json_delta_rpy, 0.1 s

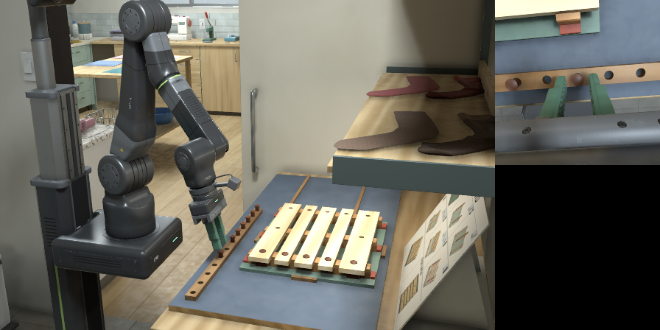R 396 -159 66, 26 0 -97, 0 -100 0, 27. Base. Camera 858 -1387 685, -29 91 -30, 96 30 -2

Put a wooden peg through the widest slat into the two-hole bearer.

{"arm": {"position": {"x": 0.0, "y": 0.6, "z": -5.3}}}
